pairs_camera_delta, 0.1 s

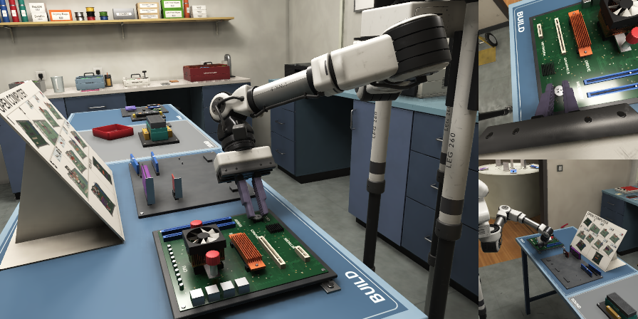R 34 98 696, 25 91 -33, -94 15 -30, 16. Base. Camera 335, -5 -95 -30

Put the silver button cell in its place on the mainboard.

position x=-1 y=+0 z=+0 rotation rx=+0.3 ry=-0.1 rz=+0.2 grip=-16 | base forward=+0 left=+0 turn_left=+0.0
